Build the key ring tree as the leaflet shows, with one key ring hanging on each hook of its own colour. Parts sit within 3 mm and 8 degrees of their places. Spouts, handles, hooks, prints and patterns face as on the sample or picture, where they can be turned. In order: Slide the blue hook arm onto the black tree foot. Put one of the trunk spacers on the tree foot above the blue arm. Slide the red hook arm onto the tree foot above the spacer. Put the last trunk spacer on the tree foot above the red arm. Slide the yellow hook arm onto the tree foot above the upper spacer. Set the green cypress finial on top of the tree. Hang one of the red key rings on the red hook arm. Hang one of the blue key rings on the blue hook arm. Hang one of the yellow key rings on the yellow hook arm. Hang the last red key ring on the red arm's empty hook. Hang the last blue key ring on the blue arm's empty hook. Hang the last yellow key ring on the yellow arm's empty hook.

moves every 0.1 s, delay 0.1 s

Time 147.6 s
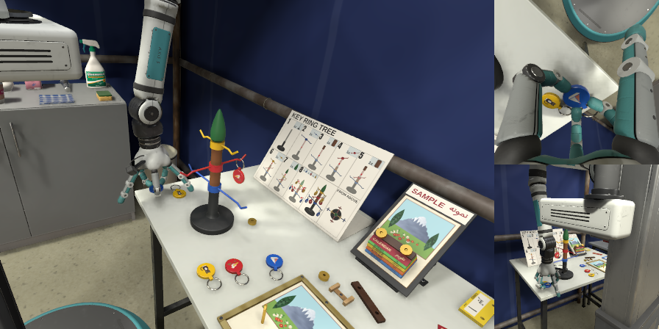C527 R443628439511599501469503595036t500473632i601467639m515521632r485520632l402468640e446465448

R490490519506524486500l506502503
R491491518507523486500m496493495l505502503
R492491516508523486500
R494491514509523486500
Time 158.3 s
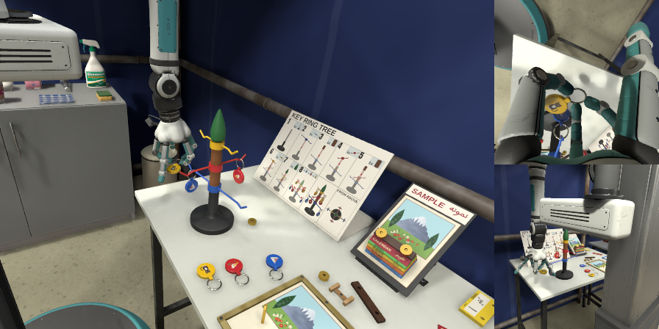C527 R456610455514599508599486499026t500479632i602467638m512517632r487517632l401468641e443448443

R503472500506527494500
R504473499506527494500i497501502l498499499
R504474498506527493500i495502503
R505475497506527493500
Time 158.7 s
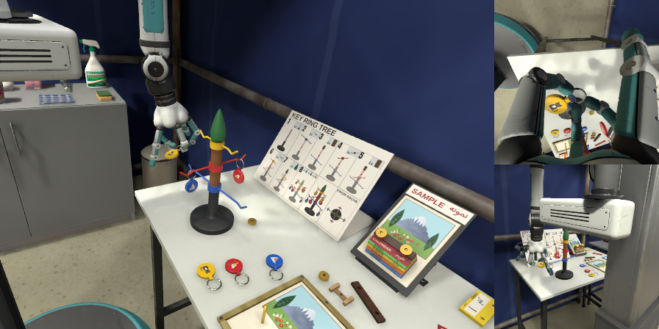C527 R458600456525596508590480462026t500479632i597468641m512517632r487517632l400468640e435438440

R505476496507527493500i497501501
R505477494507527492500i498500501l501500501
R505478493506527492500i498501501
R505479492506527491500i497501501l501500500
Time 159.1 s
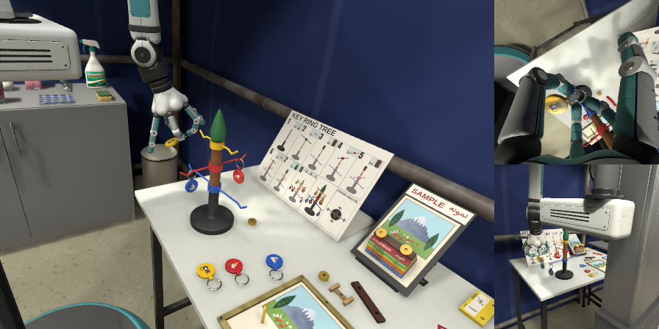C527 R461588454540592503560477423026t500479632i593470644m512517632r487517632l400467640e429430438

R506479491506526490500
R506480489506526490500
R506481488505526490500
R506482487504526488500
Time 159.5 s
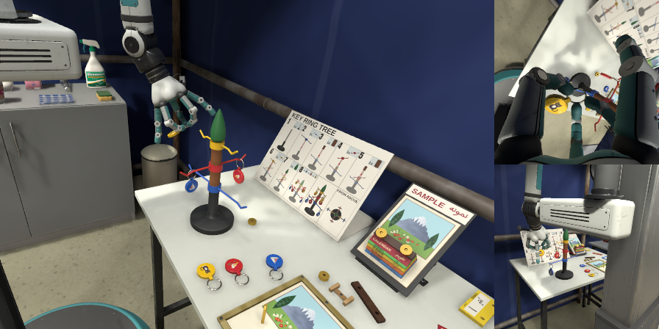C527 R464579450552585493521480404026t500479632i590471645m512517632r487517632l405469643e423426436

R506484486504526487500
R506486486503526487500
R506487485501526487500
R507488484500525486500
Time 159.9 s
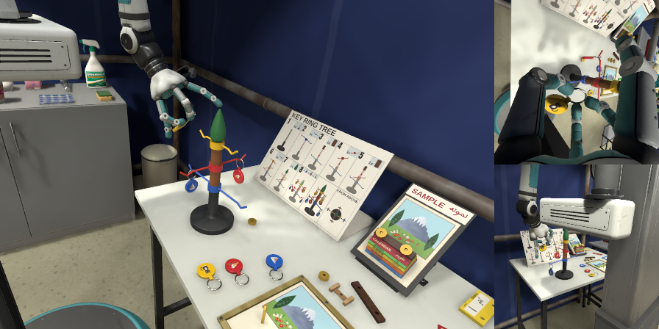C527 R466572444560576477483484403026t500479632i590471645m512517632r487517632l406469643e419425437

R508491483499525486500
R510496482498525487500
R512501480497523489500
R513506481497518493500
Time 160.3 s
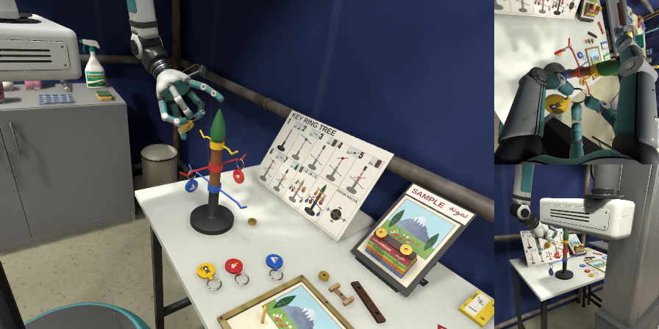C527 R471568436560562449441492420026t500479632i590471645m512517632r488517632l406469643e421430441

R513509484498512497500
R508506490499506499500
hold
R499499499
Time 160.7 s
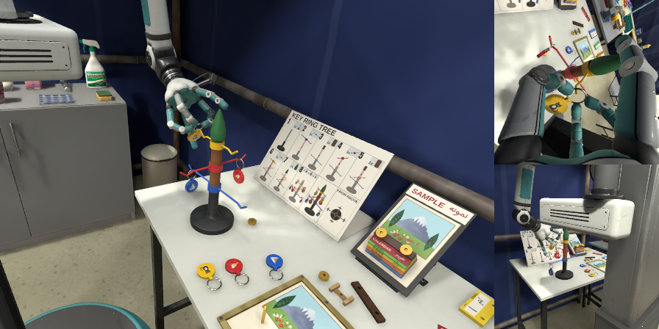C527 R475571430554558439429493430026t500479632i590471645m512517632r488517632l406469643e428437444

hold
R500500498499499500500
R503503496498497503500
R506506493497496505500
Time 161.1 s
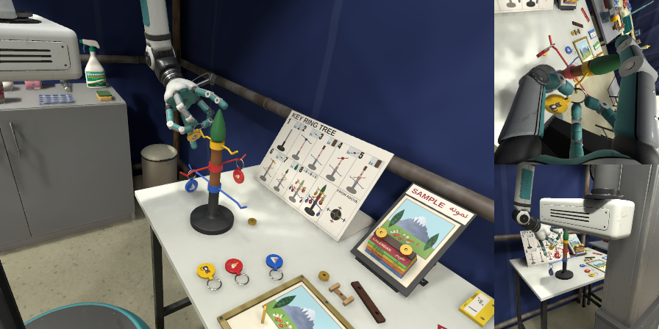C527 R475572430555557439430492430026t500479632i590471645m512517632r488517632l406469643e428437444

R507508491498497504500
R507509491
R505508492
R503507495
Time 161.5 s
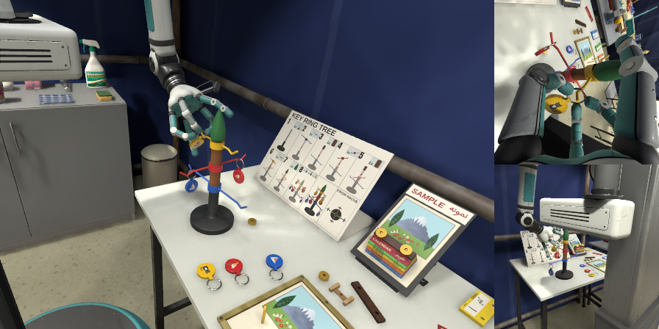C527 R478575427554558439433486427026t500479632i590471645m512517632r488517632l406469643e432440444

R501504497
hold
hold
Ri499500500m498493497
hold
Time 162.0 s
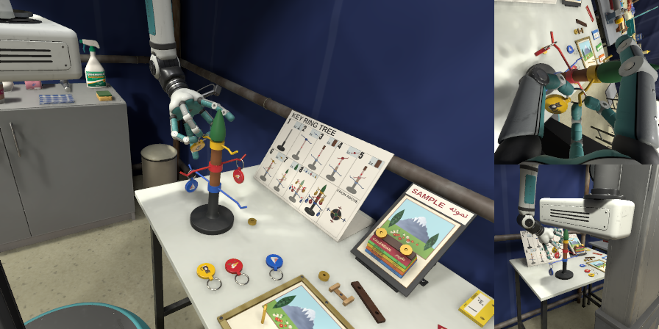C527 R479577426554558439433487427026t500479632i590471645m512517632r488517632l406469643e433441444

Rt500504497m499497498r502496497l497499498
Rt500500499i501500500m499500499r499500500l499500500
Rt500499500m500501499
Rt500499500r499501500
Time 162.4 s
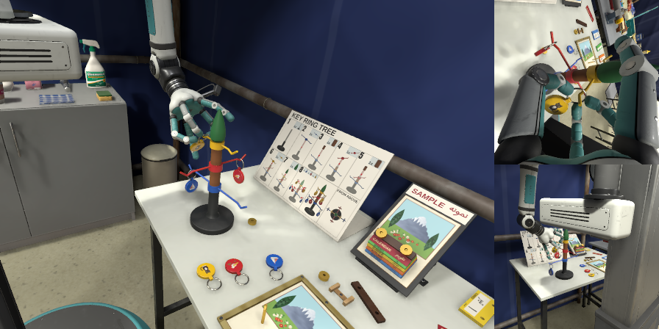C527 R479577426554558439433487427026t500479632i589471645m513517632r488517632l406469644e433441444

Rt500499500m501502500
Rt500496500i509497495m502504500r497504500l493498495
Rt500494500i513496492m504505500r496505500l491497493
Ri513496492m503504500r497505500l491497493
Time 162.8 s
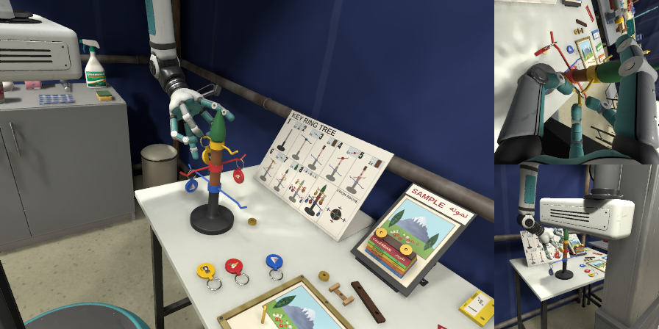C527 R479577426554558439433487427030t500477632i592470644m513519632r486518632l404469642e433441444

Ri512496492m502503501l489496492
Ri509497493l490497492
R497497501i507497494
R493491507i505498496
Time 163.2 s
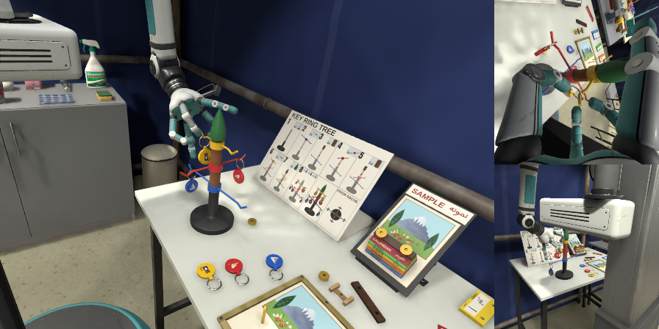C527 R479577426554558439433487427040t500472632i608465634m516523632r483523632l391464633e433441444

R487481505501500501500
R483471496503500502500l499500499
R483466479505502504500
R486466460506505506500i501500499
